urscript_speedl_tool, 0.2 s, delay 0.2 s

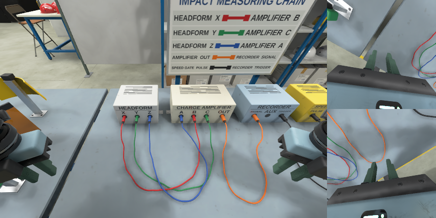R 301 334 129, -1 100 1, 90 1 -43, 28. L -296 337 126, 0 100 0, 91 0 41, 28. Base. Head 0 44. Camera 470, 0 69 73, 100 0 0

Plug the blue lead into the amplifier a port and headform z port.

halt
